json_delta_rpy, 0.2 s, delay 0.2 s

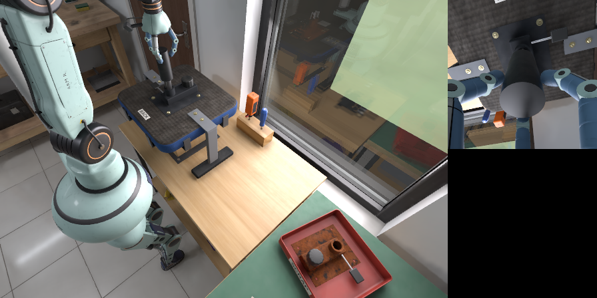R 361 160 452, -2 0 -100, 71 71 -1, 48, tips 0 -33 146, 29 17 146, -26 16 146. Base. Camera 13 -590 916, 40 46 -79, 76 -65 0

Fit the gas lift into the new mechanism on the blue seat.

{"arm": {"position": {"x": -20.6, "y": -23.0, "z": 22.0}, "rotation": {"roll": -0.2, "pitch": 0.3, "yaw": 7.4}, "grip": 0.49, "thumb": {"thumb_x": 0.0, "thumb_y": 2.3, "thumb_z": 0.0}}}
